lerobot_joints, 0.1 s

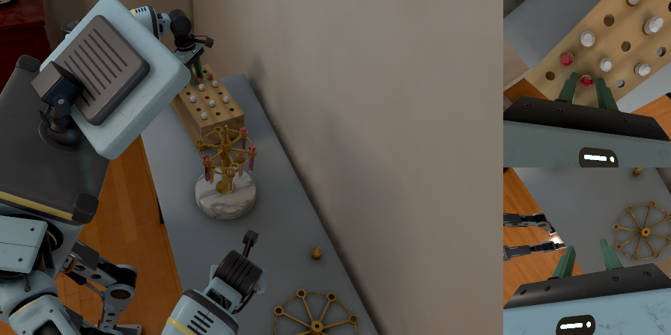R joints 109 52 -74 111 102 -79 -31, 478 -169 220, 1 43 -90, 100 -3 -1, 46. L joints -43 66 71 94 92 -78 -45, 293 673 121, 24 -10 -97, -42 -91 -1, 36. Torso joints 404. Base. Camera 481 -730 1220, 1 67 -74, 100 3 5
{"right_j1.pos": 108.9, "right_j2.pos": 52.2, "right_j3.pos": -74.1, "right_j4.pos": 110.6, "right_j5.pos": 102.0, "right_j6.pos": -79.1, "right_j7.pos": -30.7, "right_grip.pos": 42, "left_j1.pos": -43.5, "left_j2.pos": 65.6, "left_j3.pos": 70.9, "left_j4.pos": 94.2, "left_j5.pos": 92.1, "left_j6.pos": -78.4, "left_j7.pos": -44.6, "left_grip.pos": 33, "t1.pos": 403.9, "forward.pos": 0.0, "left.pos": 0.0, "turn_left.pos": 0.0}

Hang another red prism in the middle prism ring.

{"right_j1.pos": 108.9, "right_j2.pos": 52.2, "right_j3.pos": -74.1, "right_j4.pos": 110.6, "right_j5.pos": 102.0, "right_j6.pos": -79.1, "right_j7.pos": -30.7, "right_grip.pos": 42, "left_j1.pos": -43.5, "left_j2.pos": 65.6, "left_j3.pos": 70.9, "left_j4.pos": 94.2, "left_j5.pos": 92.1, "left_j6.pos": -78.4, "left_j7.pos": -44.6, "left_grip.pos": 0, "t1.pos": 403.9, "forward.pos": 0.0, "left.pos": 0.1, "turn_left.pos": 0.0}
